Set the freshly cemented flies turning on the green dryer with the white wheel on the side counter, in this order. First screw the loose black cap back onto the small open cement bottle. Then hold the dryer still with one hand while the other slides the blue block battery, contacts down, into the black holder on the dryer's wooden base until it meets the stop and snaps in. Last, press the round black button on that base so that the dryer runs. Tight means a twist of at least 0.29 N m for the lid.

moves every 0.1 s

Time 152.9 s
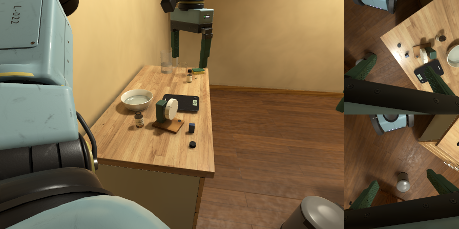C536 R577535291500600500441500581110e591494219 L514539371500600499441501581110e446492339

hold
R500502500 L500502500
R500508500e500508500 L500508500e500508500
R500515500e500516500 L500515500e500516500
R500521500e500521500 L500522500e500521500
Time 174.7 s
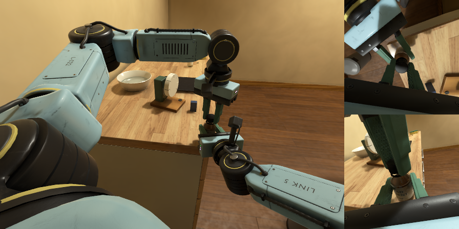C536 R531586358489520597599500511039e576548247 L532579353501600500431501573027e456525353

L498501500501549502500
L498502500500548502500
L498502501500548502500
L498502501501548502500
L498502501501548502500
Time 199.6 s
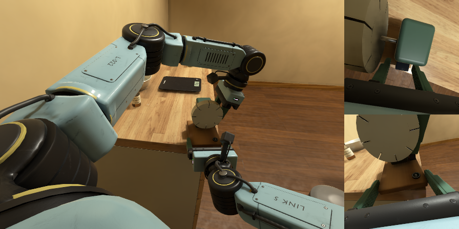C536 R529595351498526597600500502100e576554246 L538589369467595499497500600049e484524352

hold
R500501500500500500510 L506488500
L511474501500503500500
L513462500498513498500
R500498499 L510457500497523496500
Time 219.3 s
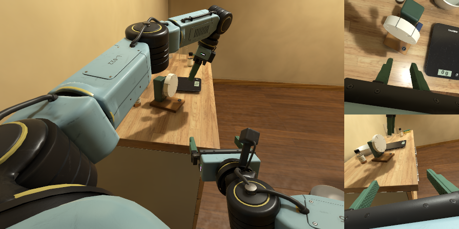C536 R530576332498526597600500502110e590540238 L520568409467594507520500598040e488523351

hold
hold
hold
hold
hold
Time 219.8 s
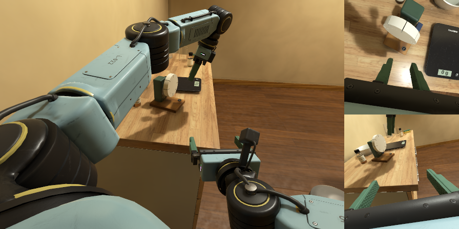C536 R530576332498526597600500502110e590540238 L520568409467594507520500598040e488523351

hold
hold
hold
hold
hold
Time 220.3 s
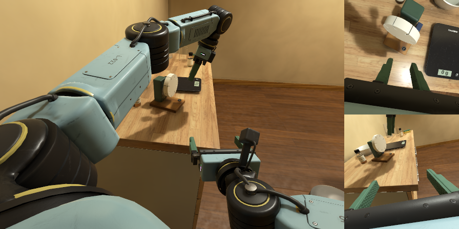C536 R530576332498526597600500502110e590540238 L520568409467594507520500598040e488523351

hold
hold
hold
hold
hold
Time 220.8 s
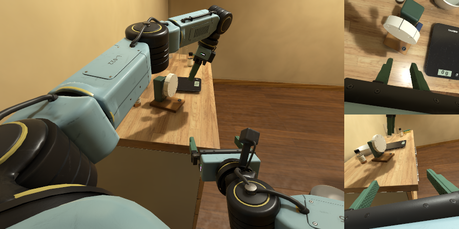C536 R530576332498526597600500502110e590540238 L520568409467594507520500598040e488523351

done
